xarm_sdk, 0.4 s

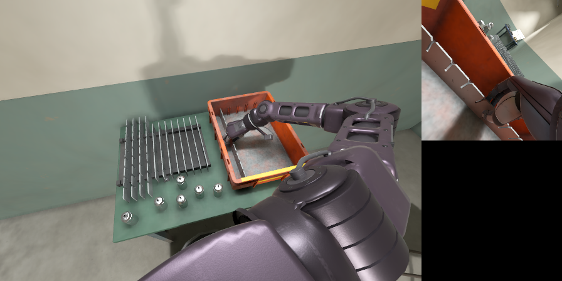R 402 -336 60, 20 -2 -98, 34 94 5, 14, tips 13 26 105, 20 53 105, 5 52 105, -8 34 54, -18 33 48. Base. Head -33 56. Camera 110 -43 660, 47 -30 -83, -55 -84 0
arm.set_servo_cartesian([401.7, -335.9, 59.6, 177.0, 11.3, 159.8])
arm.set_gripper_position(143)
arm.move_thumb(12.6, 26.4, 104.7)
arm.move_index(19.8, 52.7, 105.4)
arm.move_middle(5.1, 52.4, 105.4)
arm.move_ring(-8.0, 34.2, 54.0)
arm.move_little(-18.4, 33.1, 47.8)
base.move(0.0, 0.0, 0.0)
head.move(-33.2, 55.9)

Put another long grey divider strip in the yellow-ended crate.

arm.set_servo_cartesian([401.9, -335.8, 89.5, 177.0, 11.3, 159.8])
arm.move_thumb(12.5, 26.5, 104.6)
arm.move_index(19.9, 53.2, 105.5)
arm.move_middle(5.1, 52.5, 105.3)
arm.move_ring(-8.0, 34.4, 55.6)
arm.move_little(-17.4, 33.1, 49.8)
base.move(-0.1, 0.0, 0.0)
head.move(-33.0, 55.9)
